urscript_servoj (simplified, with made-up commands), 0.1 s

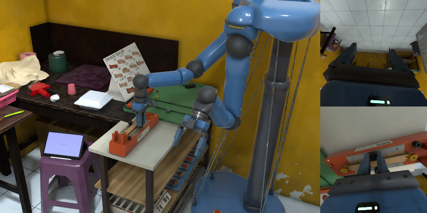R joints -46 50 46 0 -95 59, 515 226 96, 0 0 -100, 23 97 0, 22. L joints 66 -7 145 0 -104 0, 228 544 198, 23 51 -83, -91 41 0, 94. Torso joints 620. Base. Camera 63 1641 932, 22 -87 -45, -97 -25 2
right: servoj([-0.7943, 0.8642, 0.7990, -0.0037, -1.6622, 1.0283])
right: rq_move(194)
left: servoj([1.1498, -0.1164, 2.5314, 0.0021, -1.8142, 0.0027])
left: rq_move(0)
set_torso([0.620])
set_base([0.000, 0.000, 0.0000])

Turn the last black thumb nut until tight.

right: servoj([-0.7948, 0.8635, 0.7993, -0.0038, -1.6642, 1.5030])
right: rq_move(255)
left: servoj([1.1500, -0.1167, 2.5324, 0.0022, -1.8146, 0.0026])
